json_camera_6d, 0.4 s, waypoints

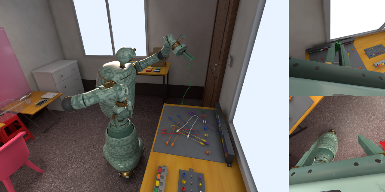R -126 154 980, 5 87 49, -63 41 -66, 110. L 325 -265 1112, 70 69 -21, -64 47 -61, 12. Base. Camera 860, -5 -87 -48
{"right": {"position": [-0.126, 0.154, 0.980], "rotation": [0.773, 0.279, -0.570, -0.633, 0.406, -0.660], "gripper": 0.110}, "left": {"position": [0.325, -0.265, 1.112], "rotation": [0.320, -0.553, -0.769, -0.643, 0.469, -0.605], "gripper": 0.012}, "base": [0.000, 0.000, 0.000]}

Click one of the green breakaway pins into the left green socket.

{"right": {"position": [-0.125, 0.154, 0.980], "rotation": [0.773, 0.279, -0.570, -0.633, 0.406, -0.659], "gripper": 0.110}, "left": {"position": [0.325, -0.345, 1.056], "rotation": [0.494, -0.861, -0.118, -0.399, -0.104, -0.911], "gripper": 0.000}, "base": [0.000, 0.000, 0.000]}
